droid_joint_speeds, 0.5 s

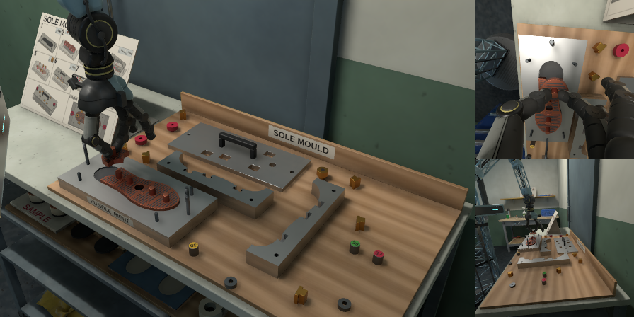R joints -66 40 -15 131 40 14 -21, 345 379 123, 0 -1 -100, 80 59 0, 7, tips 0 -17 175, 30 95 176, 0 14 177, -30 94 176. Torso joints 680. Base. Camera 314 -640 729, 26 79 -55, 95 -32 0

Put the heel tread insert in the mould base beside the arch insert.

[0.01, 0.11, 0.12, -0.03, 0.07, -0.10, 0.04, 1.00, 0.000, 0.000, 0.000, 0.000, 0.000, 0.000, 0.000, 0.000, 0.000, 0.000, 0.000, 0.000, 0.001, 0.000, 0.000, 0.000]
